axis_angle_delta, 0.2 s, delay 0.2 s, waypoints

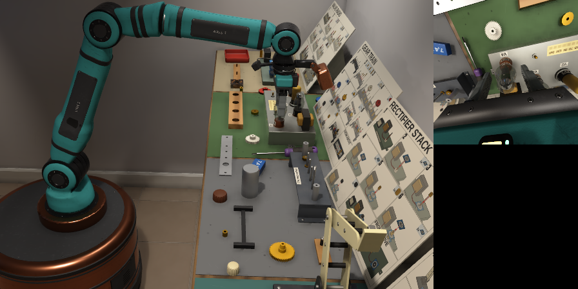R 737 -366 956, 0 0 -100, 36 93 0, 64. Camera 67 -1564 1626, 30 80 -51, 94 -35 1

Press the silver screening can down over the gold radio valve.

position: -0.3 -0.4 4.7; rotation: 0.01 0.01 1.00 5.6
